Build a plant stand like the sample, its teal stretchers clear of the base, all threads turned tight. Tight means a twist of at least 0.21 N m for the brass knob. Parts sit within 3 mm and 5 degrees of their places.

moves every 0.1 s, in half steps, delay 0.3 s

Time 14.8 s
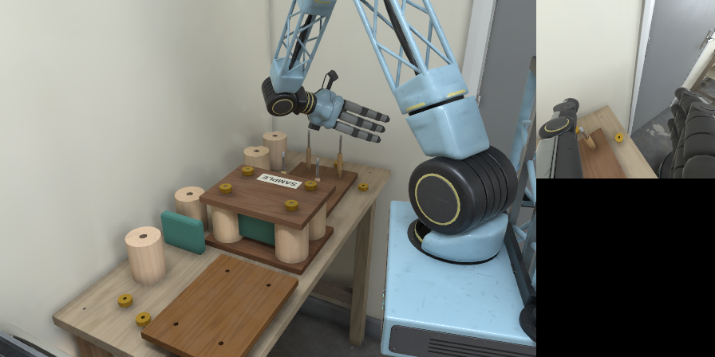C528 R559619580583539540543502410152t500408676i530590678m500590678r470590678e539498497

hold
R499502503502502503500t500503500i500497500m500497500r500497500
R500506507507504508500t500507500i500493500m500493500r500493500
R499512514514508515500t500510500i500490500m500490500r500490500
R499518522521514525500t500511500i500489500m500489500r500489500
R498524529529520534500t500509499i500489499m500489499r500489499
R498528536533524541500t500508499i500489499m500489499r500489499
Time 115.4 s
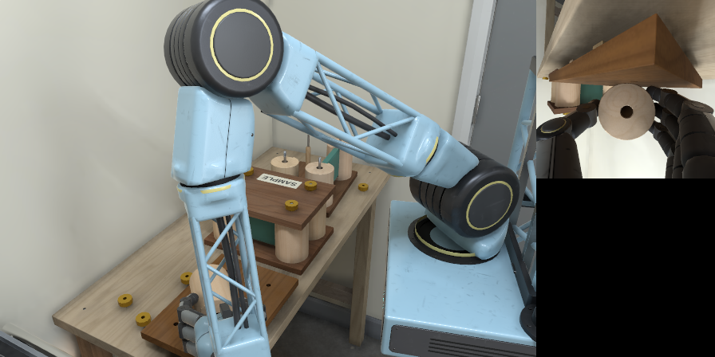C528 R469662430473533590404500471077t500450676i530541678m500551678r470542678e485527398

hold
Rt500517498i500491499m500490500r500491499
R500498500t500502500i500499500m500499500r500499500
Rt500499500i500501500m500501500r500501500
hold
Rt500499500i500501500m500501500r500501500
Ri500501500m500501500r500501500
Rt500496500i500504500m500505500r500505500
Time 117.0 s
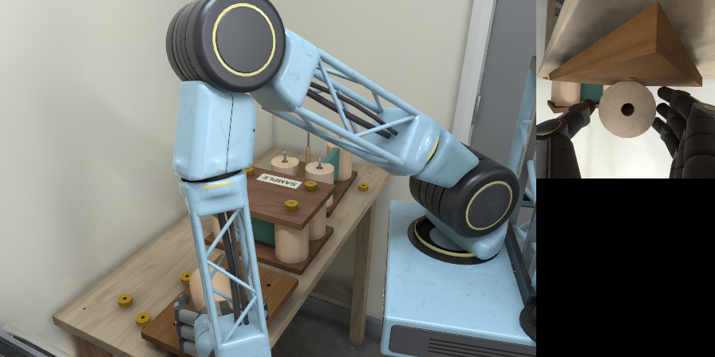C528 R469661430473534590404500472111t500434676i530564678m500568679r470562679e486526399

R499434503491504508500m500498500
R500444507481508516500m500498500e556426548
R499456510471514522500m500498500
R496470514461520528500m500498500
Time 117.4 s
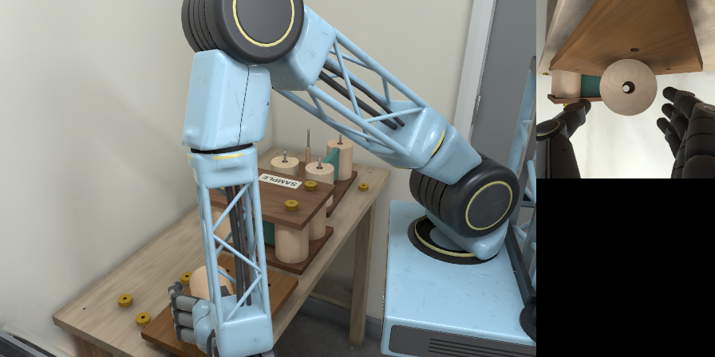C528 R469650430473536590404498472121t500428676i530570678m500573678r470570679e495513404

R495478515454526532500
R496482514451530531500
R495482515452532528500
R497480515452534526500
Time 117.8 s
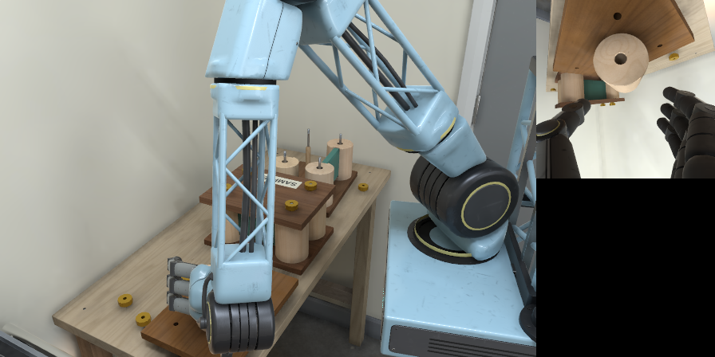C528 R469642432476551583404478485120t500428676i530570678m500571678r470570679e508499416

R496482516452536526500
R496482516453540523500
R496486516454542520500
R496488516455544517500
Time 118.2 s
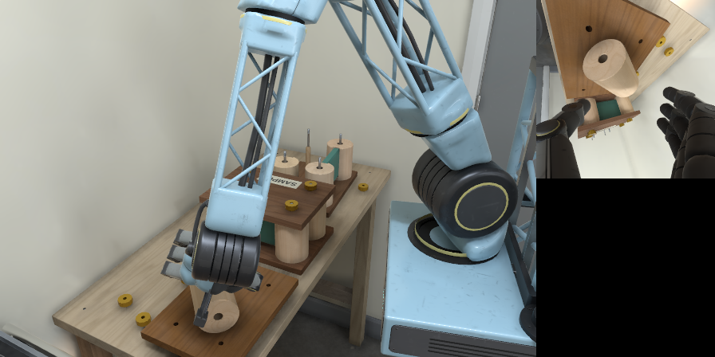C528 R468639434481572567410459518119t500428676i530570678m500571678r470570679e525487428

R496492516455544515500
R496494516458546511500
R496498516458548508500
R496498516459550505500
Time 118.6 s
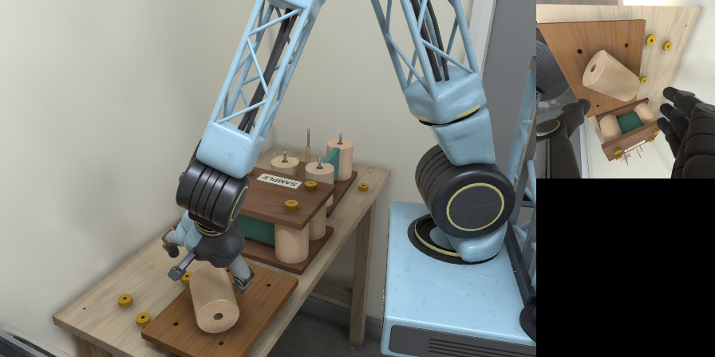C528 R467636437487588545428460556119t500428676i530570678m500571678r470570679e538481436

R496498516459550501500
R496500516461550497500
R496502516462552494500e495506551
R496502516463552492500
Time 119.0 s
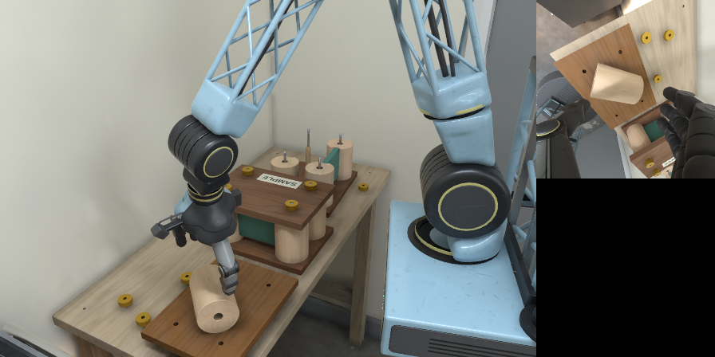C528 R466636440495598518458481589119t500428676i530570678m500571678r470570679e543480443

R496500516462552487500
R496500516463552484500
R497502515466552481500
R496502516466550478500
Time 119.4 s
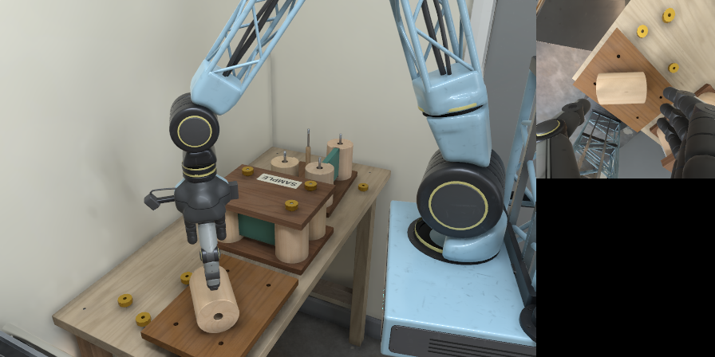C528 R465636443501600496489504599119t500428676i530570678m500571678r470570679e541481453

R496504516467550475500
R494508517468548473500
R496510516469546467500e458538571
R496512516470544464500
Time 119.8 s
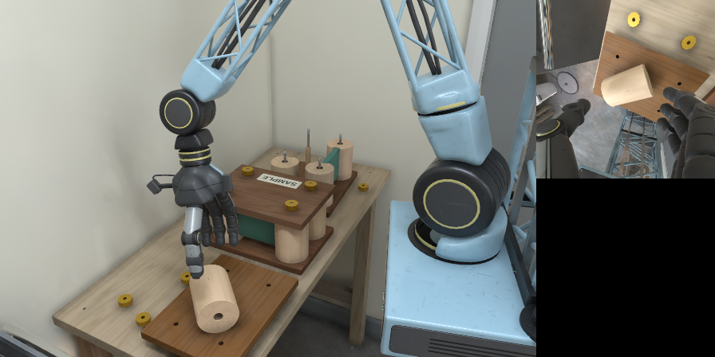C528 R464636446509595470527526593119t500428676i530570678m500571678r470570679e535486464

R496512516471544462500
R496512516472542461500
R496512514473538458500
R496514514474536455500
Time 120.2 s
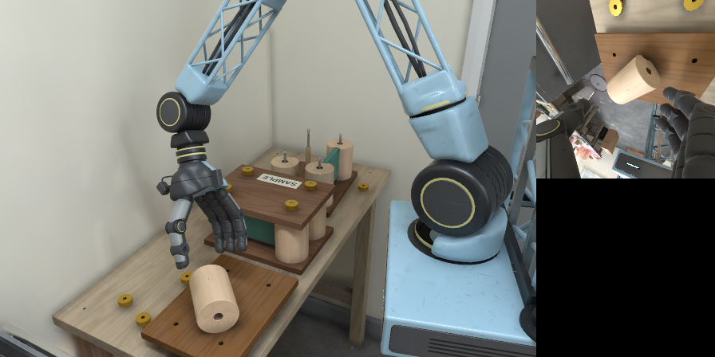C528 R463638449517581444566533568119t500428676i530570678m500571678r470570679e526494478

R497514515474534452500
R496512514477530456500
R495510512480524461500
R498508508486516471500e475542536
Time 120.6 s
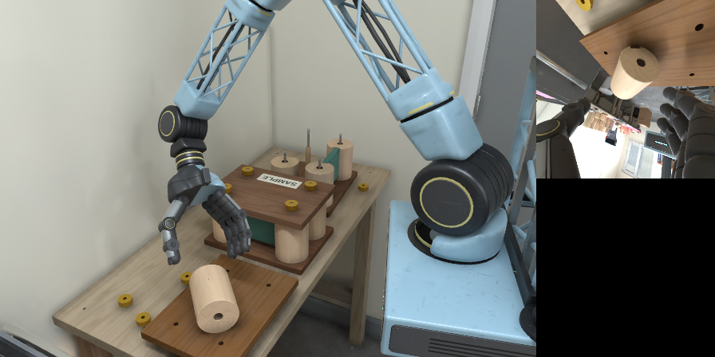C528 R463640451522566428587521545119t500428676i530570678m500571678r470570679e516505489

R499506505492508482500
R501502502495504491500
hold
hold
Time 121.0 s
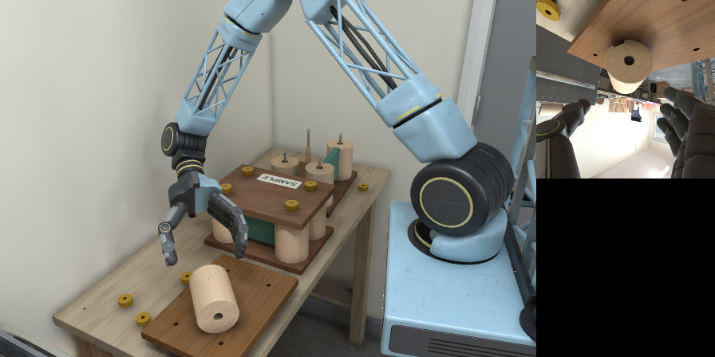C528 R462641453525550417596502529119t500428676i530570678m500571678r470570679e511513496

hold
R499508498t500503500i500497500m500497500r500498500
R498520497t500504500i500495500m500496500r500496500
R499536494m500496500
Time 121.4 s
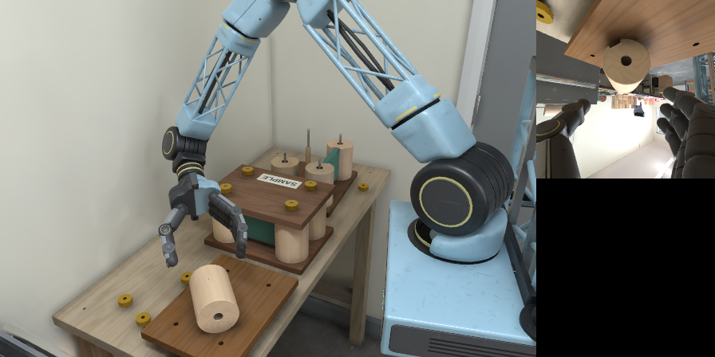C528 R462642453525548416596500528119t500428676i530570678m500571678r470570679e510514496

R498546489500502500500t500503500i500495500m500496500r500496500
R503554485t500503500i500495500m500496500r500496500
R503556482i500495500m500496500r500496500
R505552481t500503500i500495500m500495500r500496500
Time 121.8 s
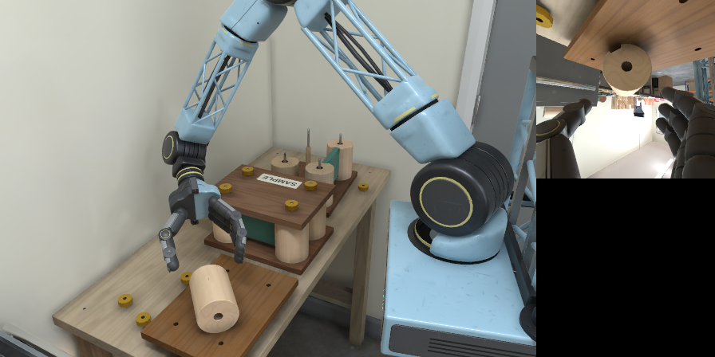C528 R462647452525548416596500528113t500431676i530566678m500567678r470567678e507518498

R504542484t500503500i500495500m500495500r500496500
R505530488t500504500i500495500m500495500r500496500
R503518494t500504500i500495500m500495500r500496500
R501508497t500504500i500495500m500495500r500496500
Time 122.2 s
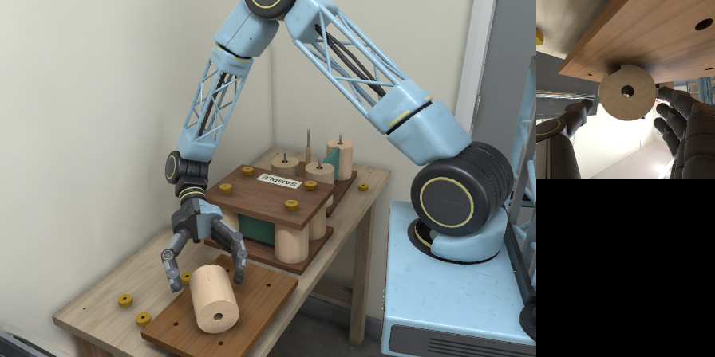C528 R463657449524548416596500528106t500433676i530560678m500562678r470563678e502525500

Rt500504500i500495500m500495500r500496500
R500500500t500504500i500495500m500495500r500496500
Rt500504500i500495500m500495500r500496500
Rt500504500i500495500m500495500r500496500
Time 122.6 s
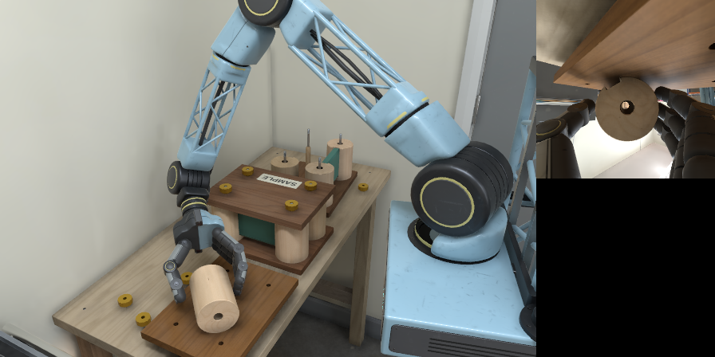C528 R463661448524548416596500527095t500437676i530554678m500556678r470558678e501526500

Rt500504500i500495500m500495500r500495500
Rt500505500i500495500m500501500r500495500
Ri500495500r500495500
Rt500505500i500495500m500502500r500495500
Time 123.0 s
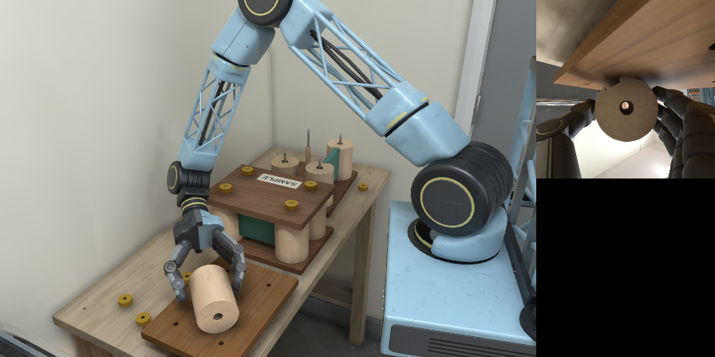C528 R463661448524548416596500527085t500442676i530548678m500551678r470553678e501526500

Rt500505500i500495500r500495500
Rt500505500i500495500r500495500
Rt500499500i500501500r500495500
Rt500499500i500501500r500495500
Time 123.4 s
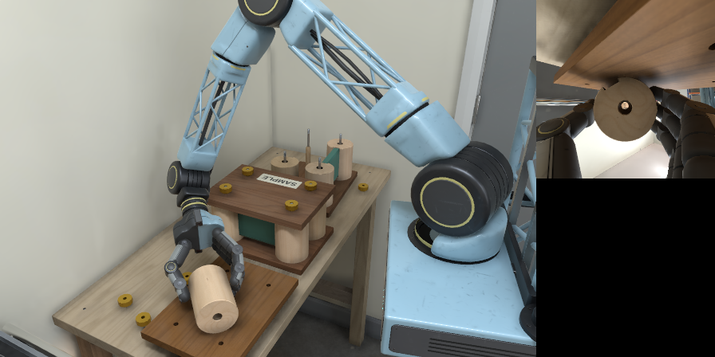C528 R463661448524548416596500527083t500446676i530544678m500553678r470547678e501526500

Rr500495500
R500498500r500495500
R500492500t500501500r500499500
R500482500t500512499i500494499m500494500r500495499
R504466507501500502500t500523497i500488498m500488499r500490498e526472497
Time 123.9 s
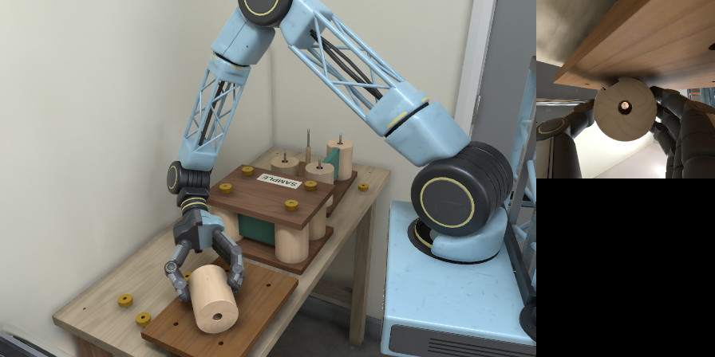C528 R463661448524548416596500527084t500445676i530545678m500553678r470542678e501526500

R507450517503500505500t500531495i500483498m500484499r500486497
R514436536504498511500t500527495i500481497
R520430553507496517500t500529494i500476496m500482498r500490498
R527430570508494521500t500529494
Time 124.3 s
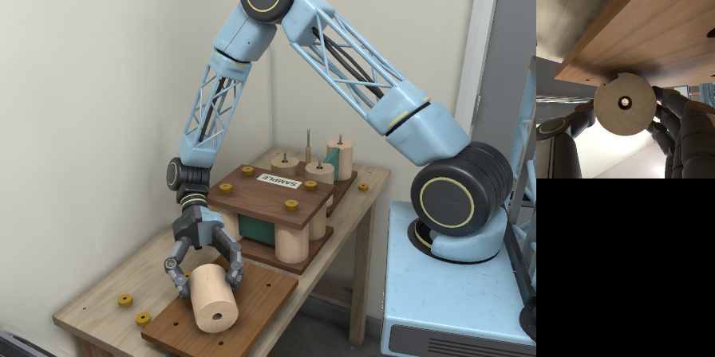C528 R463656448524549416596501527077t500449676i530546678m500549678r470536677e505521499

R533430580509492523500
R533432585510492524500r500492499
R533432588511492526500
R534432587511492523500e574450484
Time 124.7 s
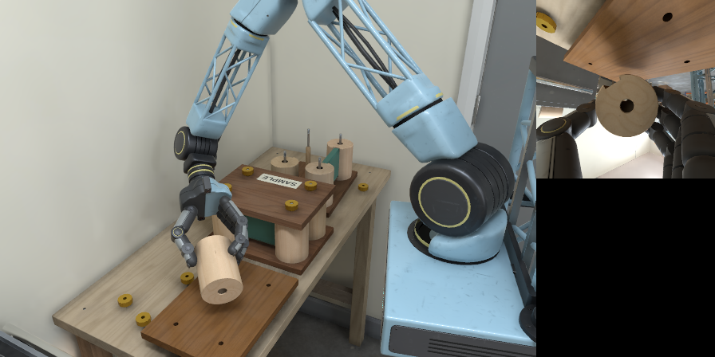C528 R469641462519557420594513531075t500450676i530546678m500549678r470532677e519507496

R534434587511490523500
R533434585511490523500
R533434585511490523500
R534440587513490522500
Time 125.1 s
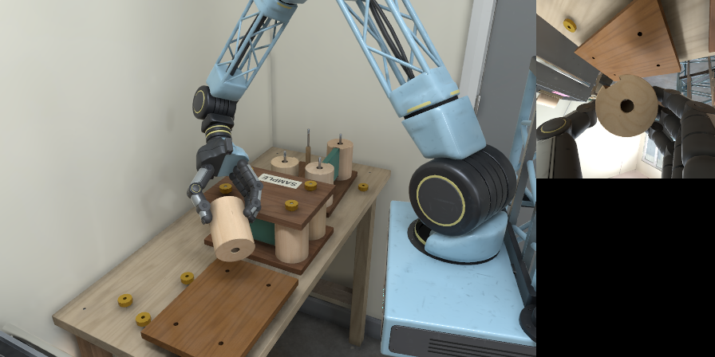C528 R475628480512567426589527538075t500450676i530546678m500549678r470532677e535497492

R536452590514488524500
R537466594515486526500
R540480600515486526500
R542490603517486525500e539496512
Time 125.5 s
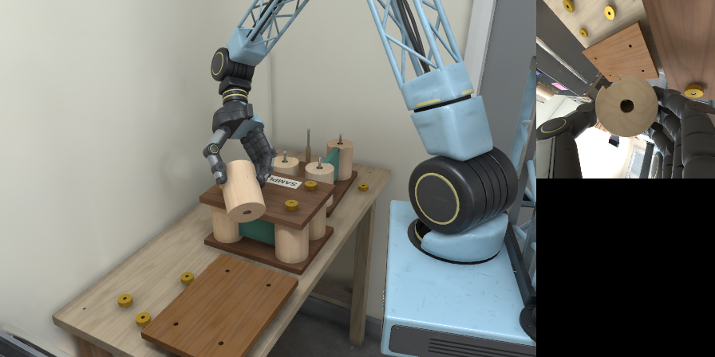C528 R482616498505575434580537548075t500450676i530546678m500549678r470532677e546490487

R540496604520486526500
R542498603520486526500
R541498601520486526500
R542498603519486524500
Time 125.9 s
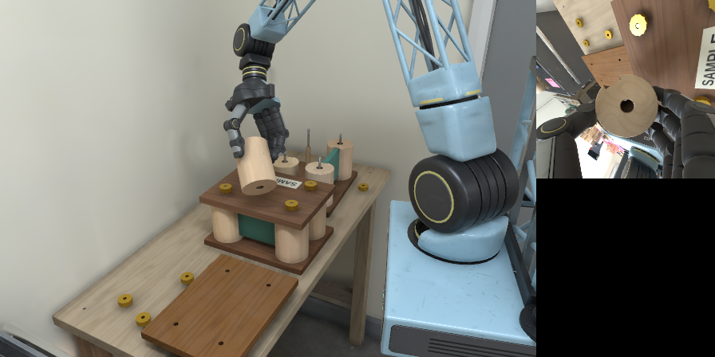C528 R489613517497581442568544558075t500450676i530546678m500549678r470532677e554488489

R543498605520484523500
R542498603523484524500
R542498603523484524500e535506524
R542498603522484522500e535508528
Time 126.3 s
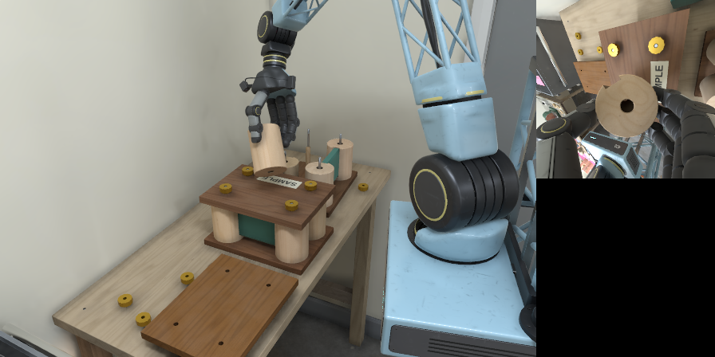C528 R498613541487588454551546573075t500450676i530546678m500549678r470532677e560489493

R542502603522484522500e533512529
R542504603524484521500e533514529
R542504600525484520500
R542506603525484520500
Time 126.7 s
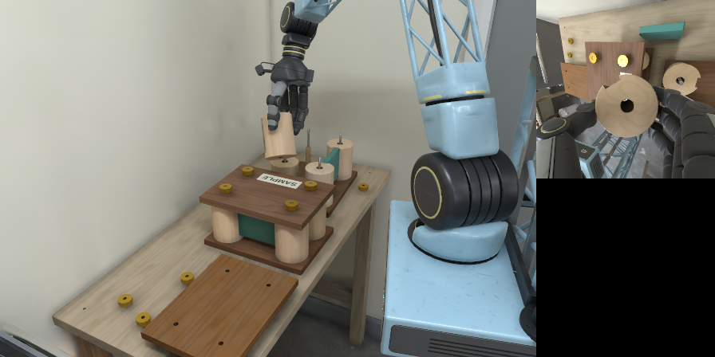C528 R505613560478591464537542583075t500450676i530546678m500549678r470532677e566491498

R539508602525484520500
R539510602525484520500
R541510601527484519500
R542510603526484517500
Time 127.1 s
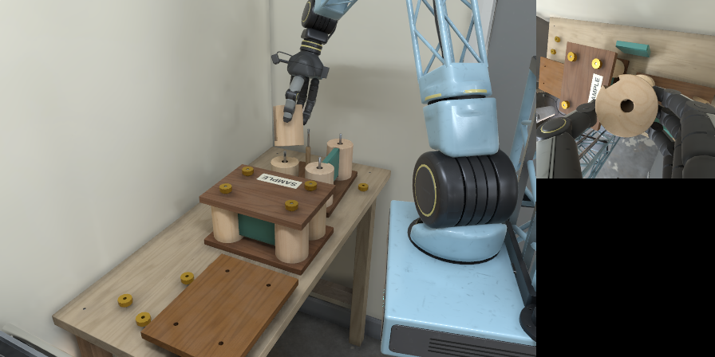C528 R514615585467592478519529594075t500450676i530546678m500549678r470532677e573495506

R541508601528486516500
R536508593525488515500e547532540
R529508578523488512500
R522504557517492509500
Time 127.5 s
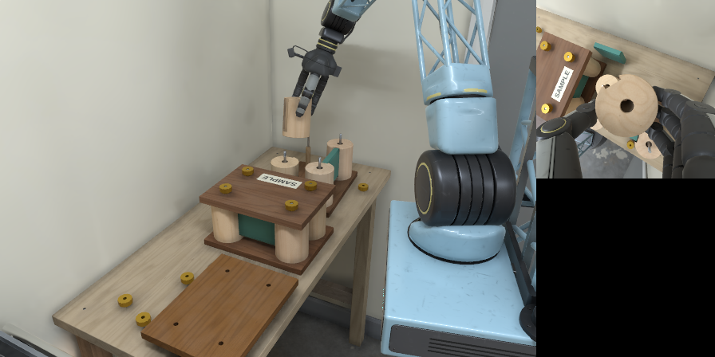C528 R523617606458590490505513599075t500450676i530546678m500549678r470532677e580501515

R511502535511496507500
R505500516
R502498503503500501500
hold
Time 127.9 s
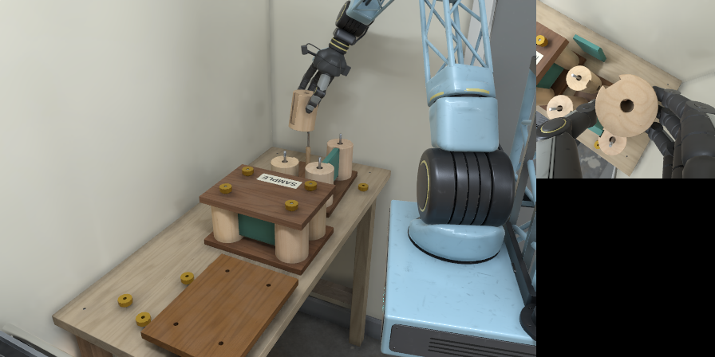C528 R527618618453588497498502600075t500450676i530546678m500549678r470532677e587506520

hold
hold
R499492498
R499486498501500497500
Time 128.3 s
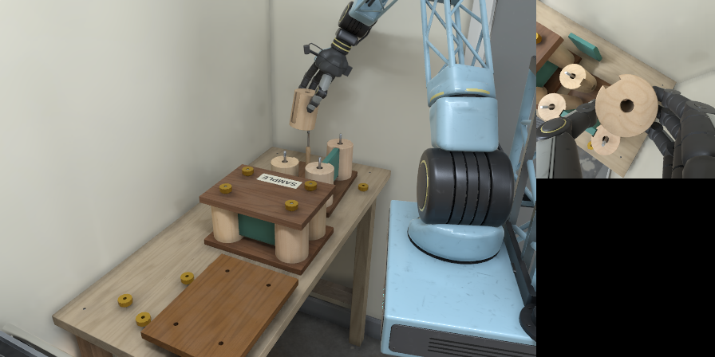C528 R528618620452588499498500600075t500450676i530546678m500549678r470532677e587506520

R503488498503498489500
R506494499504498479500
R506506499505500476500
R504512500504500479500
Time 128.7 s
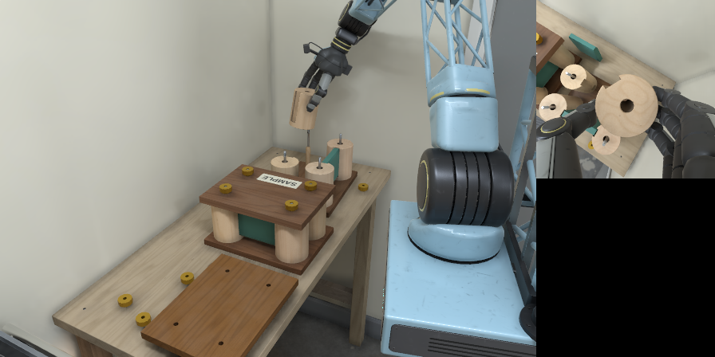C528 R528617620455589499497499600075t500450676i530546678m500549678r470532677e586505519

R504518500
R504520500
R502518499
R499514498
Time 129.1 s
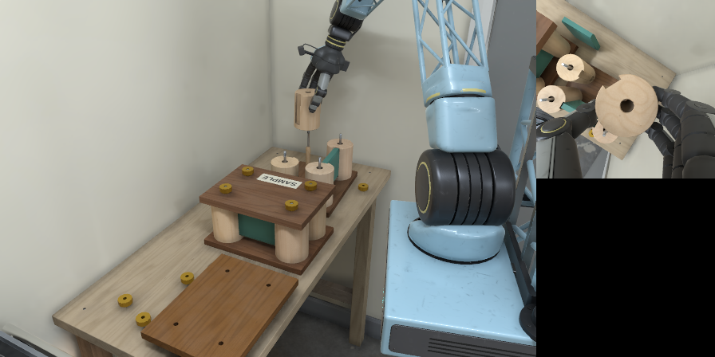C528 R529619620467594502497497600075t500450676i530546678m500549678r470532677e579504518

hold
hold
hold
R502512499
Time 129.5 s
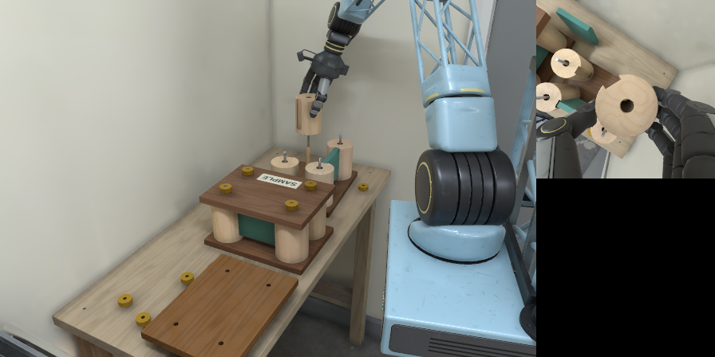C528 R529623620467594502497497600075t500450676i530546678m500549678r470532677e579505519

R502528499
R502548499
R501556502
R502554499
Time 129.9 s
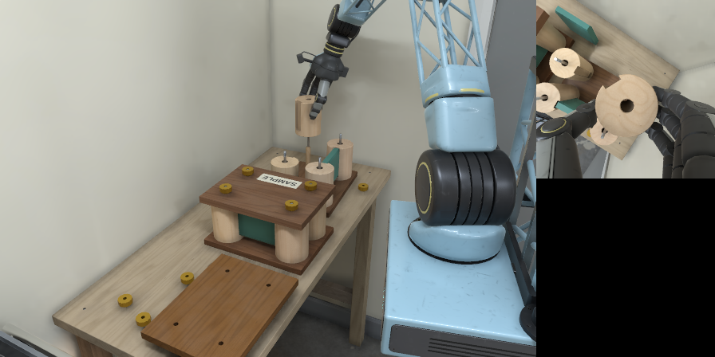C528 R529627620467594501497497600075t500450676i530546678m500549678r470532677e579506520

R502544499
R501528497
R500516500
R500506500
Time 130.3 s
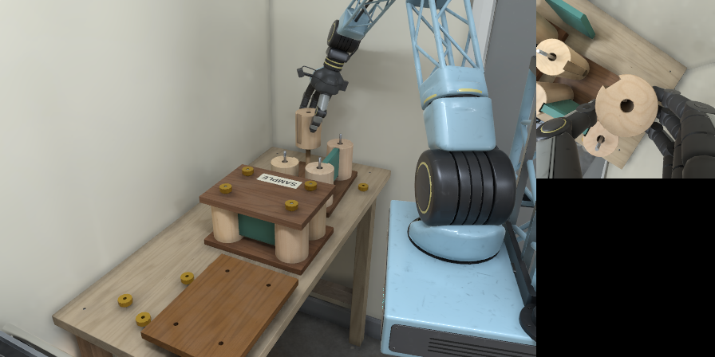C528 R529637620467594501497497600075t500450676i530546678m500549678r470532677e579510525

hold
hold
R501514497
R501534497
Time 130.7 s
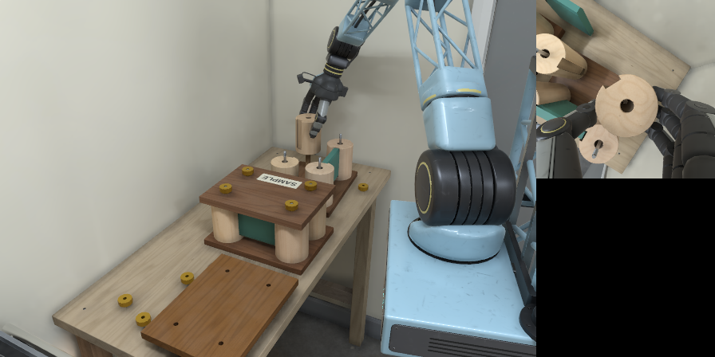C528 R529639620467594502497497600075t500450676i530546678m500549678r470532677e579511526

R499558498
R500566500
R501564497e504532527
R501552497e506526522
R501532497e504518514
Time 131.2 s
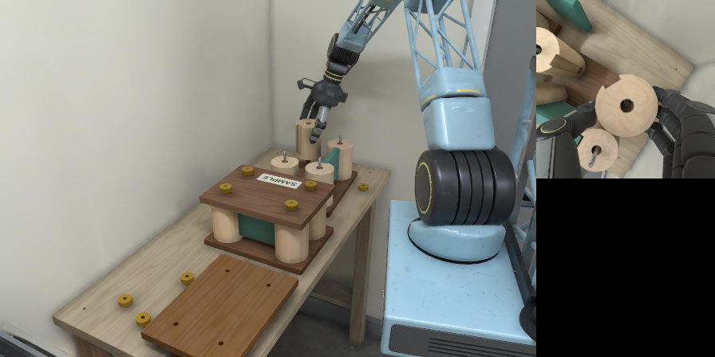C528 R529647620467594501497497600075t500450676i530546678m500549678r470532677e579516530

R499516498e502508508
Re500504504
R500502500
R500502500
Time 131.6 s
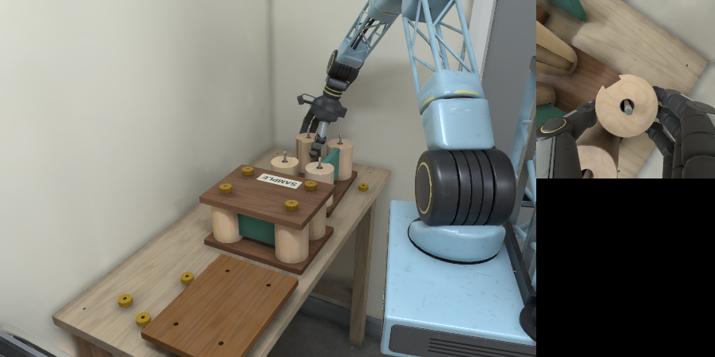C528 R529657619467594501497497600075t500450676i530546678m500549678r470532677e580519533

hold
R500504500499500498500t500522496i500482497m500487498r500495499
R500502500t500508500i500494500m500495500r500498500
Rt500499500i500501500m500501500r500501500
hold
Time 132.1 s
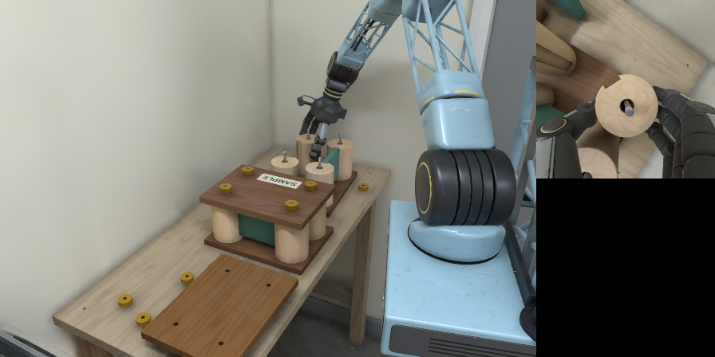C528 R529657619467595502497497600075t500450676i530546678m500549678r470532677e580519533

Ri500501500m500501500r500501500
Rt500499500m500501500r500501500
Rt500498500i500502500m500503500r500503500
R497498499499504498500t500494500i500507500m500507500r500511500
R493494500498510497500t500489500i500511500m500510500r500520501
R488488500497516495500t500488500i500512500m500511500r500523501
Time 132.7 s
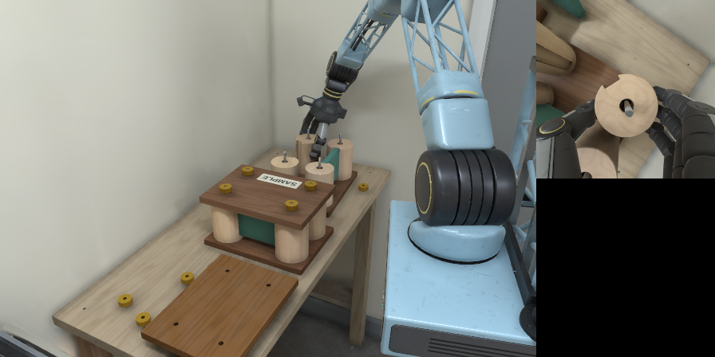C528 R530658619468595502497497600080t500447676i530548678m500551678r470534677e579519533

R488486500498520492500t500492500i500507500r500519501
R488486500498518492500t500497500m500503500r500510500
R493490500498514492500t500501500m500500499
R497494499498508497500t500501500m500498500
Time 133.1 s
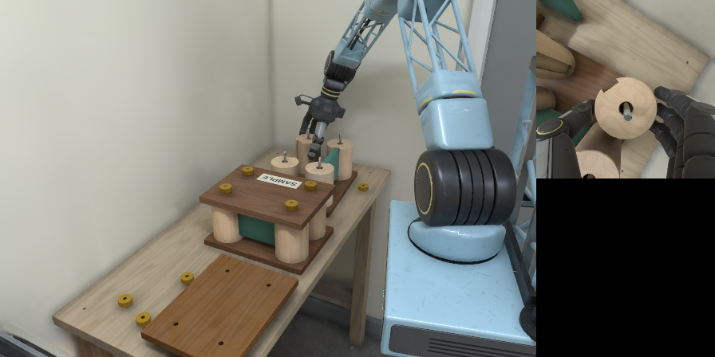C528 R528656619470595502505499600100t500438676i530559678m500561679r470554678e574518531

hold
hold
Rm500499500
Rt500502500i500499500r500499500
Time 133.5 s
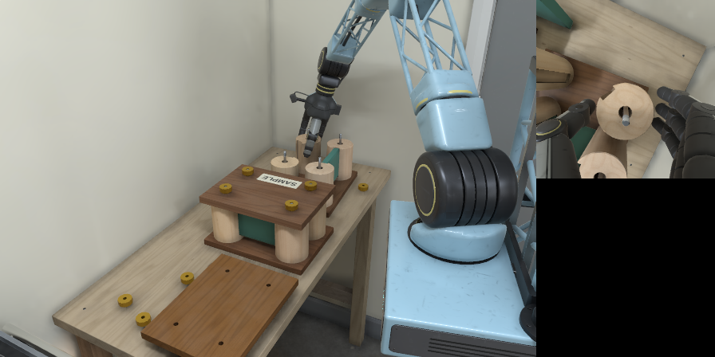C528 R527655619474597503513500599101t500437676i530560678m500562678r470560678e570516530

R500500500t500505500i500496500m500496500r500496500
Rm500496500
Ri500496500m500496500r500496500
Ri500496500m500496500r500495500
Rt500502500i500496500m500495500
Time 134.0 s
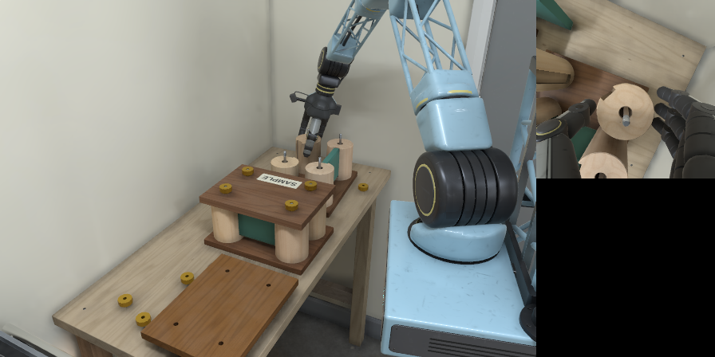C528 R527655619474597503513500599097t500439676i530558678m500560678r470558678e571516530

Rt500502500i500496500r500495500
Rt500503500i500496500m500495500r500495500
Rt500503500i500495500m500495500r500495500
Rt500504500i500495500m500495500r500495500
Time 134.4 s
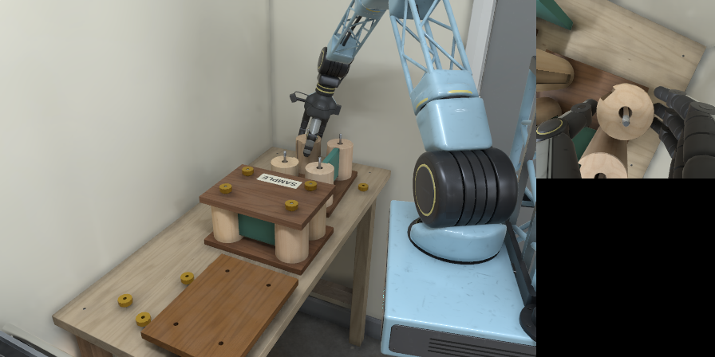C528 R527655619474597503513500599088t500442676i530553678m500554678r470553678e571517530

Rt500505500i500495500m500495500r500495500
Rt500505500i500495500m500501500r500495500
Rt500499500i500495500m500501500r500495500
Rt500499500i500495500r500495500
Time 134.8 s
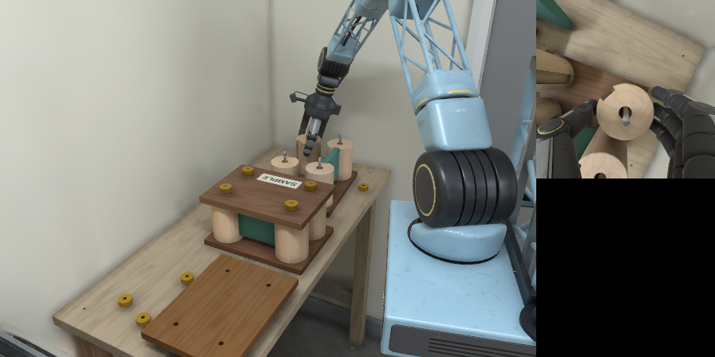C528 R527655619474597503513500599082t500445676i530549678m500551678r470548678e571517530

Ri500495500r500495500
Ri500495500r500495500
Ri500494500r500499500
Ri500494500
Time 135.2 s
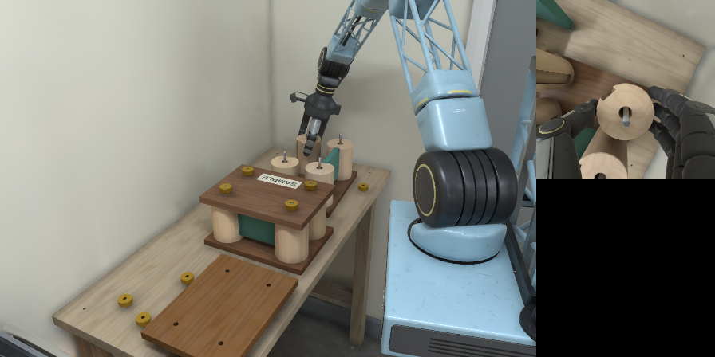C528 R527655619474597503513500599083t500445676i530543678m500552678r470542678e571516530

Rt500506499i500498499m500497499r500497499
Rt500517498i500493498m500491499r500491498
Rt500528496i500487497m500486499r500485497
Rt500530495i500485497m500485499r500484497
Rt500530495i500483497m500484499r500482497
R500500500500496500500m500483498
R500500500500490500500t500530494
R499500498500482500500
